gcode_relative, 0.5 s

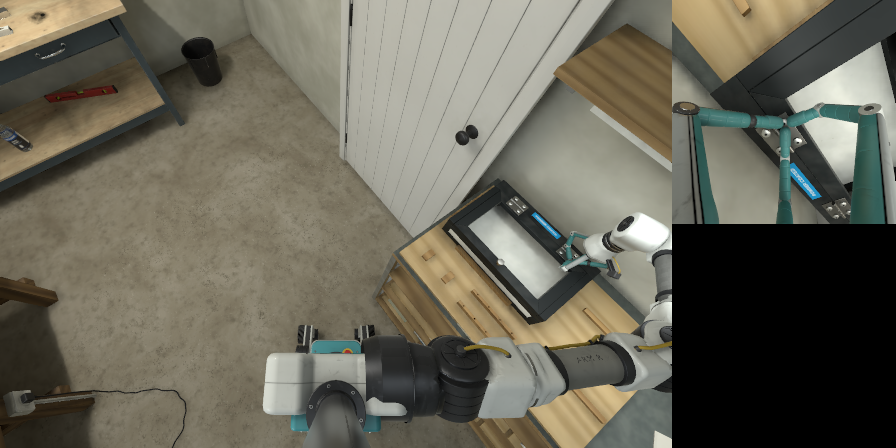R 358 -760 905, 3 -1 -100, 45 89 0, 6, tips 0 -8 164, 10 5 165, -7 6 165. Base. Camera 33 -5 1949, 40 1 -92, 1 -100 0

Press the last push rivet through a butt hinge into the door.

G91 G1 X1.7 Y-3.7 Z15.2 A-0.2 B-0.7 C-0.3 S13.0
